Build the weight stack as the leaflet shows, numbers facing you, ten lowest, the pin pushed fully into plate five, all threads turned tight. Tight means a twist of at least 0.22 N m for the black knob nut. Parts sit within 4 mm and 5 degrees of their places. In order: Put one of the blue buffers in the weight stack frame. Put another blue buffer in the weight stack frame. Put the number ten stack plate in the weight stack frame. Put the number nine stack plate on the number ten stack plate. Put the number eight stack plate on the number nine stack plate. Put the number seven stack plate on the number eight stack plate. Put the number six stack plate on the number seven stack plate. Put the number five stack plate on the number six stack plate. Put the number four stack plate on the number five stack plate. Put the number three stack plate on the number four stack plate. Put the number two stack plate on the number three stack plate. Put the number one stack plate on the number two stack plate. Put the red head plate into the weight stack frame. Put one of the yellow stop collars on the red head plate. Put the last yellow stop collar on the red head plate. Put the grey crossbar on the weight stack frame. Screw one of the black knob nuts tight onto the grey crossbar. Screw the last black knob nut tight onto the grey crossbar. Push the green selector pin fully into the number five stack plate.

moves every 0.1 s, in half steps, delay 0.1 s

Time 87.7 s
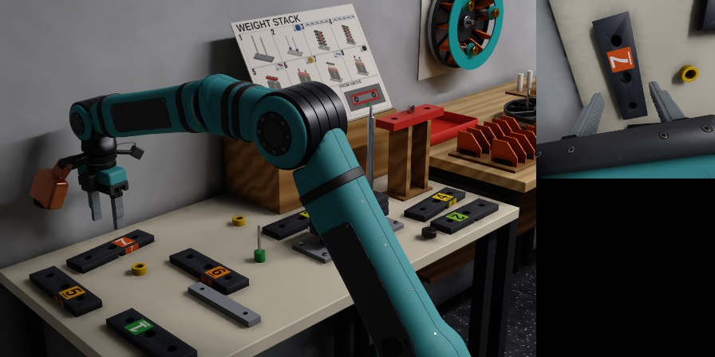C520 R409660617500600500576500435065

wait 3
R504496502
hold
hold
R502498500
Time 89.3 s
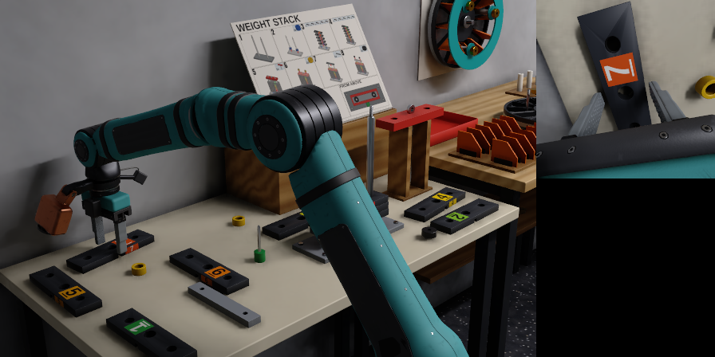C520 R409675617500600500576500435065

hold
hold
R502498498500500500460
R502498498500500500460
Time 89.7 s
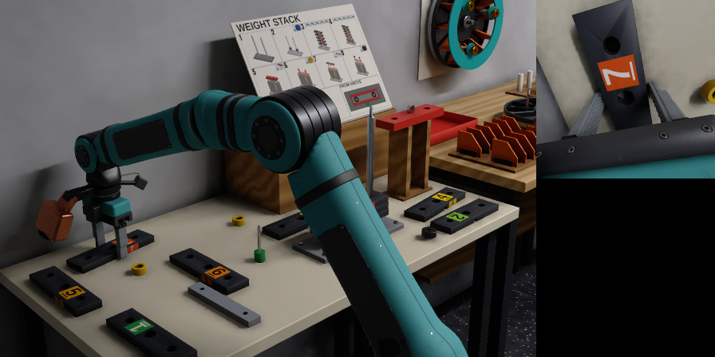C520 R409677617500600500576500435065

R502498498500500500460
R502496500500500500490
R502496500500500500490
R502496500500500500490
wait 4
R506474500
R514448501
R534414502498500502500
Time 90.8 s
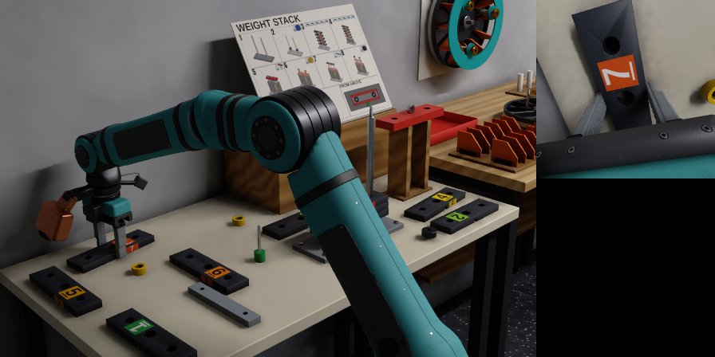C520 R410677617501600500576500435056

R558386503
R580368505498502504500
R594364508498502504500
R600362508496502504500
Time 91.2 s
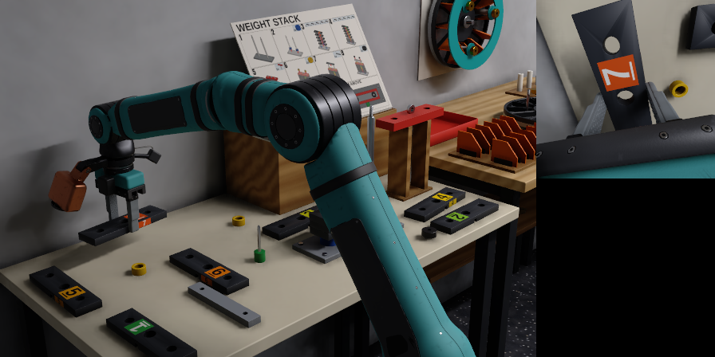C520 R419660618499600499576500435056

R604366510496502504500
R606370508
R610374508498504502500
R616378509498504502500
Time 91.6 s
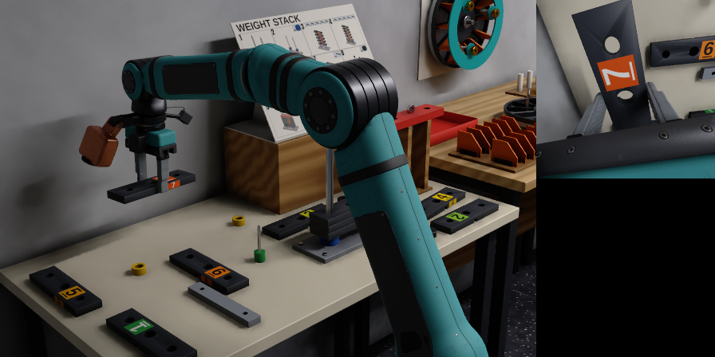C520 R437638619497600497575500434056

R618382511498504502500
R624388511
R628394512500504500500
R634402512
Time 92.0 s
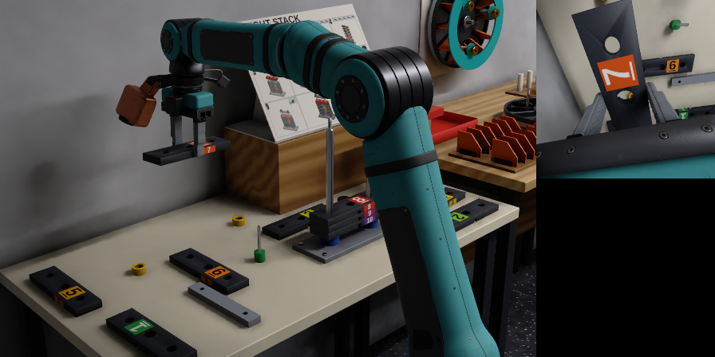C520 R457620621496600495574500433056

R636408512502506498500
R639414514502506498500
R644418512502506498500
R645422515502506498500
